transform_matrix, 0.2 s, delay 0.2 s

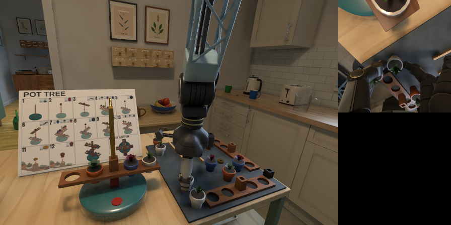R 597 63 54, 3 -3 -100, 65 -76 4, 40, tips 0 -32 176, 30 123 158, 0 31 178, -30 123 158. Camera 285 389 399, 75 -59 -29, -60 -80 5
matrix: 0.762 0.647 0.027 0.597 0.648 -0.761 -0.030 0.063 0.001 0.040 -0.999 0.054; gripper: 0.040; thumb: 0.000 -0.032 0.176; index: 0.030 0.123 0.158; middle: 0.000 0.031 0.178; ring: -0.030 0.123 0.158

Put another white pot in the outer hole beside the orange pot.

matrix: 0.762 0.647 0.026 0.606 0.648 -0.761 -0.030 0.067 0.001 0.040 -0.999 0.101; gripper: 0.024; thumb: 0.000 -0.022 0.173; index: 0.030 0.110 0.169; middle: 0.000 0.017 0.174; ring: -0.030 0.111 0.168
